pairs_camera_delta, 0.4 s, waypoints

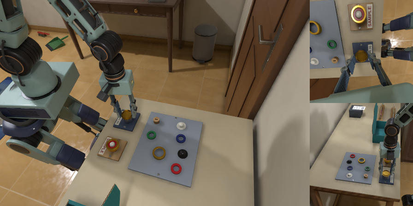R -109 34 718, 7 67 74, -99 -3 13, 44. Camera 600, -7 -66 -74

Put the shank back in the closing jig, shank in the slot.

position x=+0 y=+4 z=+5 grip=-5
